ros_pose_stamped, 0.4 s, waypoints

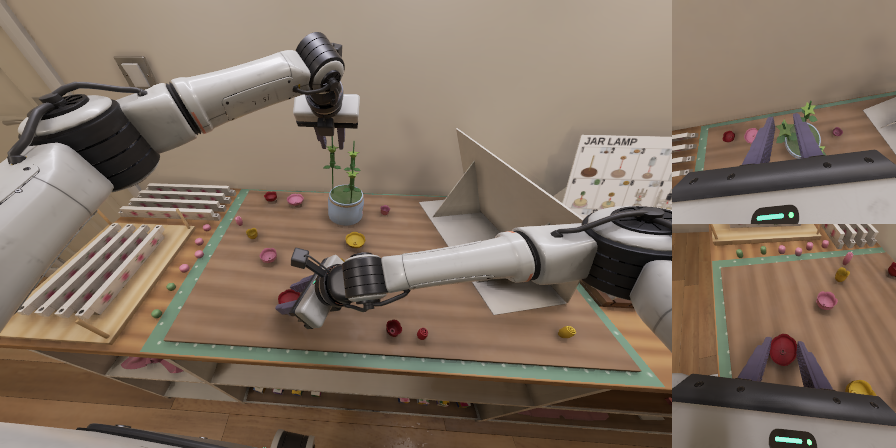R 388 157 34, 19 62 -76, 96 -29 0, 47. L 727 108 259, 64 3 -76, 5 -100 0, 35. Base. Camera 151 12 519, 71 11 -69, 15 -99 0
right_pose: {position: {x: 0.3876, y: 0.1569, z: 0.0344}, orientation: {x: -0.755, y: -0.558, z: -0.276, w: 0.204}}
right_gripper: {position: 0.0468}
left_pose: {position: {x: 0.7265, y: 0.1077, z: 0.2589}, orientation: {x: -0.939, y: -0.024, z: -0.343, w: 0.009}}
left_gripper: {position: 0.0349}
base: {forward: 0.0000, left: 0.0000, turn_left: 0.000}

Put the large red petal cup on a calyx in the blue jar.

right_pose: {position: {x: 0.3877, y: 0.1568, z: 0.0337}, orientation: {x: -0.755, y: -0.558, z: -0.276, w: 0.204}}
right_gripper: {position: 0.0418}
left_pose: {position: {x: 0.7265, y: 0.1077, z: 0.2549}, orientation: {x: -0.939, y: -0.023, z: -0.343, w: 0.008}}
left_gripper: {position: 0.0449}
base: {forward: -0.0004, left: -0.0001, turn_left: 0.000}
